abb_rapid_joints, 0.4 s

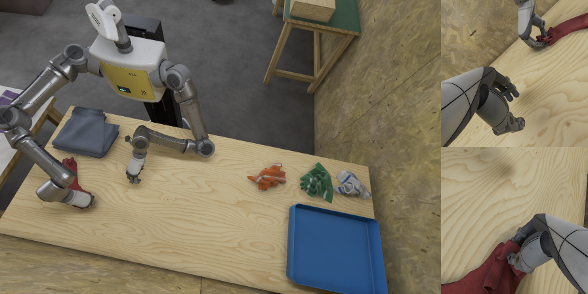R joints 76 41 -83 87 91 -63 -27, 670 -132 22, -3 -40 -91, 7 91 -41, 2, tips 18 43 132, 25 61 134, 6 62 134, -12 61 132. L joints 30 33 -50 138 16 -102 59, 499 98 71, 0 0 -100, -98 21 0, 43, tips 14 -21 134, 25 -80 135, 6 -81 135, -11 -81 131. Torso joints 689. Base. Camera 766 507 1150, -43 -1 -90, -17 98 8
T_ROB_R: MoveAbsJ [75.8,41.1,-83.2,87.0,91.2,-63.2,-26.7], vmax, fine, tool0;
T_ROB_R: g_MoveTo 1.9;
T_ROB_R: Set_thumb [17.6,43.4,132.0];
T_ROB_R: Set_index [24.7,61.0,133.9];
T_ROB_R: Set_middle [6.5,61.9,134.4];
T_ROB_R: Set_ring [-11.6,60.8,131.8];
T_ROB_L: MoveAbsJ [30.1,33.1,-50.0,137.7,15.9,-102.2,59.3], vmax, fine, tool0;
T_ROB_L: g_MoveTo 43.2;
T_ROB_L: Set_thumb [13.8,-21.2,133.6];
T_ROB_L: Set_index [25.2,-80.4,135.3];
T_ROB_L: Set_middle [6.4,-80.7,135.1];
T_ROB_L: Set_ring [-11.3,-81.2,131.4];
Set_torso [689.5];
Set_base [0.0,0.0,0.0];

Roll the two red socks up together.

T_ROB_R: MoveAbsJ [75.4,41.7,-82.7,87.4,91.4,-62.6,-27.7], vmax, fine, tool0;
T_ROB_R: g_MoveTo 0.0;
T_ROB_R: Set_thumb [17.0,45.0,131.7];
T_ROB_R: Set_index [24.4,59.1,133.8];
T_ROB_R: Set_middle [6.5,58.9,133.4];
T_ROB_R: Set_ring [-11.6,58.0,131.8];
T_ROB_L: Set_thumb [13.9,-21.0,133.7];
T_ROB_L: Set_middle [6.4,-80.3,135.0];
T_ROB_L: Set_ring [-11.3,-81.3,131.4];
